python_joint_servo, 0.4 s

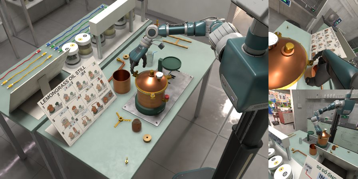R joints -41 54 37 97 90 -57 -49, 336 -494 221, -1 0 -100, 91 42 -1, 45, tips 15 7 124, 17 90 125, 6 44 74, -10 40 66, -21 39 60. Torso joints 895. Base. Camera 575 615 1250, -13 -67 -73, -98 20 -1
arm.servo_j([-0.718, 0.944, 0.647, 1.684, 1.565, -1.001, -0.856])
arm.gripper.move(0.045)
arm.move_thumb(0.015, 0.007, 0.124)
arm.move_index(0.017, 0.090, 0.125)
arm.move_middle(0.006, 0.044, 0.074)
arm.move_ring(-0.010, 0.040, 0.066)
arm.move_little(-0.021, 0.039, 0.060)
torso.move(0.895)
base.move(0.000, 0.000, 0.000)

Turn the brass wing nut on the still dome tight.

arm.servo_j([-0.721, 0.942, 0.651, 1.686, 1.561, -0.999, -0.852])
arm.gripper.move(0.044)
arm.move_index(0.014, 0.088, 0.125)
arm.move_middle(0.006, 0.043, 0.074)
base.move(0.000, 0.000, -0.001)
